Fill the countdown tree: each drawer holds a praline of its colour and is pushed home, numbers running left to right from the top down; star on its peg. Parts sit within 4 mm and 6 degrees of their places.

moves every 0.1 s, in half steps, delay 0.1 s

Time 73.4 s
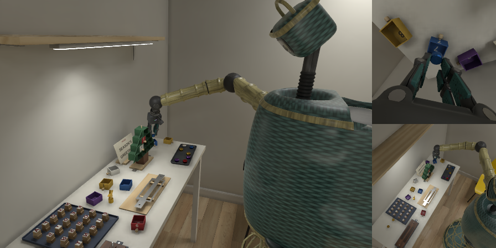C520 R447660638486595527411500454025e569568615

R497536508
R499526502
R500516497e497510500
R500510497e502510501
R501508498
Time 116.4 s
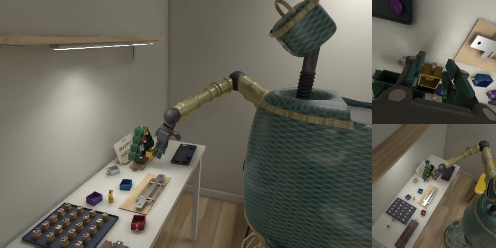C520 R466656556471595509471500404046e577564617

hold
hold
R488500503
R475502509
R474502508
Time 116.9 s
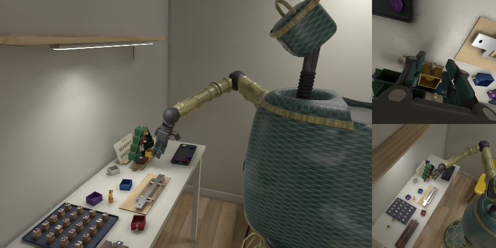C520 R464656557471595509471500404046e575564616

R478500506502500501500e485504496
R485498503
R490498503
hold
hold
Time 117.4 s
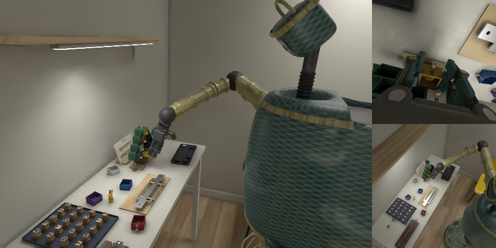C520 R460656559470595509471500404046e573564616

hold
R490498503
R478500506
R475500506
R478500506
R485500503
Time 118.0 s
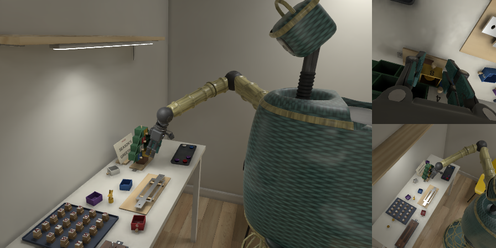C520 R456656560470595509471500404046e569564615

R489500501
hold
R497500500500500500510
R498500499500500500509
hold
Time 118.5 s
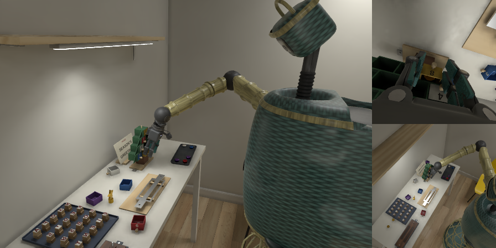C520 R454656561470595509471500404051e568564614

R501498498
R504500498
R518508493e508512503
R529518489
R531522489
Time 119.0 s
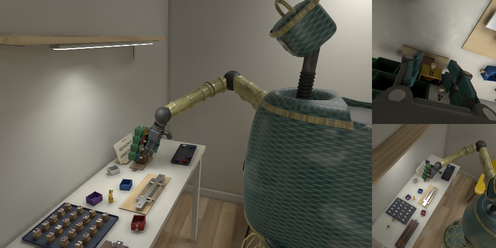C520 R456657560470595510471500404055e570565615

R527518491
R515508494
hold
hold
R500500500500500500460
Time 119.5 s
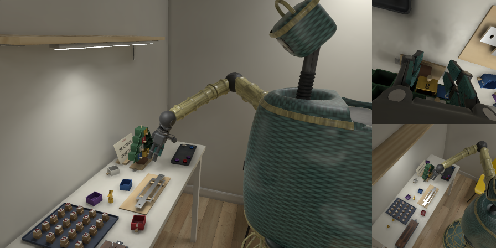C520 R461661558470595509471500404055e572566616

R500500500500500500460
R500500500500500500460
R498498499500500500467
hold
hold
